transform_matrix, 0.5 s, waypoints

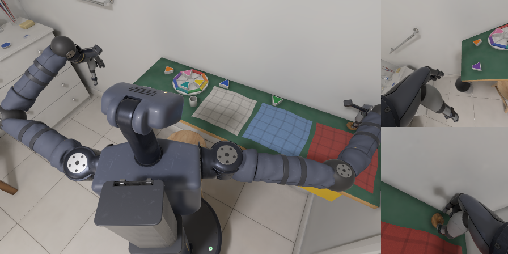R 332 -848 874, 9 -7 -99, 77 -62 12, 19, tips 15 23 125, 16 71 125, 6 43 75, -10 40 66, -21 39 59. L 500 286 1063, 0 0 -100, -100 0 0, 96, tips 15 12 123, 21 -106 124, 4 -106 125, -13 -107 122, -28 -104 102. Base. Camera -246 -140 1643, 60 3 -80, -1 -100 -5
right matrix: 0.627 0.774 0.090 0.332 0.779 -0.622 -0.072 -0.848 0.000 0.115 -0.993 0.874; gripper: 0.019; thumb: 0.015 0.023 0.125; index: 0.016 0.071 0.125; middle: 0.006 0.043 0.075; ring: -0.010 0.040 0.066; little: -0.021 0.039 0.059
left matrix: 0.000 -1.000 -0.001 0.500 -1.000 0.000 0.000 0.286 0.000 0.001 -1.000 1.063; gripper: 0.096; thumb: 0.015 0.012 0.123; index: 0.021 -0.106 0.124; middle: 0.004 -0.106 0.125; ring: -0.013 -0.107 0.122; little: -0.028 -0.104 0.102
base: 0.000 0.000 0.000

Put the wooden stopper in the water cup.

right matrix: 0.627 0.774 0.090 0.331 0.779 -0.622 -0.072 -0.847 0.000 0.115 -0.993 0.858; gripper: 0.018; thumb: 0.015 0.023 0.124; index: 0.015 0.071 0.125
